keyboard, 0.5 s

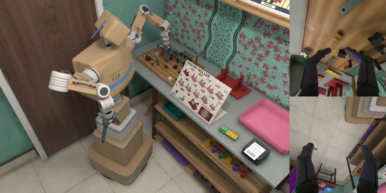R -213 1116 872, 0 100 0, 50 0 87, 126, tips 0 -74 146, 0 74 147. L 183 1250 1770, 11 98 -17, 34 13 93, 37, tips 0 27 146, 0 -26 146. Base. Camera 1345, -1 69 72, 100 2 0

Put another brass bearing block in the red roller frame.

L> a12 f8 s5 i9 e32 j2
